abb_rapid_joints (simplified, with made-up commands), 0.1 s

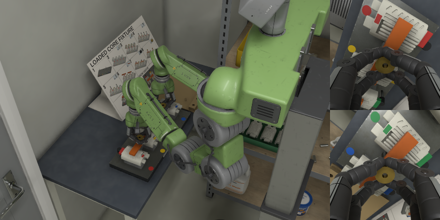R joints -3 -17 54 77 118 151 77, 457 -180 109, 0 1 -100, 73 68 0, 0, tips 19 -6 144, 18 7 145, -18 7 145, -18 -7 145. L joints -25 -10 57 63 56 -143 -72, 457 19 108, 0 0 -100, 89 45 0, 0, tips 20 1 143, 18 -7 146, -18 -2 143, -18 5 144. Torso joints 824. Base. Camera -150 957 1355, 33 -63 -70, -89 -45 -2
T_ROB_R: MoveAbsJ [-2.5,-16.6,53.5,77.1,117.6,151.1,76.8], v10, fine, tool0;
T_ROB_R: g_MoveTo 0.0;
T_ROB_R: Set_thumb [19.4,-6.2,144.4];
T_ROB_R: Set_index [18.4,6.7,145.0];
T_ROB_R: Set_middle [-18.4,6.5,144.9];
T_ROB_R: Set_ring [-18.4,-6.6,145.0];
T_ROB_L: MoveAbsJ [-25.4,-10.3,56.9,63.5,55.9,-142.7,-72.0], v10, fine, tool0;
T_ROB_L: g_MoveTo 0.0;
T_ROB_L: Set_thumb [20.3,1.2,143.3];
T_ROB_L: Set_index [18.4,-6.9,146.0];
T_ROB_L: Set_middle [-18.4,-2.0,143.0];
T_ROB_L: Set_ring [-18.4,4.7,144.2];
Set_torso [824.3];
Set_base [0.0,0.0,0.0];

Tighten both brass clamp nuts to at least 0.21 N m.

T_ROB_R: MoveAbsJ [-2.4,-16.4,53.1,77.5,117.1,151.7,80.0], v20, fine, tool0;
T_ROB_R: Set_thumb [18.3,3.7,139.4];
T_ROB_R: Set_index [18.4,-11.7,135.1];
T_ROB_R: Set_middle [-18.4,-12.0,135.1];
T_ROB_R: Set_ring [-18.4,12.1,134.5];
T_ROB_L: MoveAbsJ [-25.3,-9.7,55.5,65.0,56.9,-143.8,-81.6], v60, fine, tool0;
T_ROB_L: Set_thumb [18.3,-6.5,139.0];
T_ROB_L: Set_index [18.4,15.0,134.0];
T_ROB_L: Set_middle [-18.4,11.8,134.8];
T_ROB_L: Set_ring [-18.4,-12.8,134.6];
Set_base [0.2,0.0,0.0];
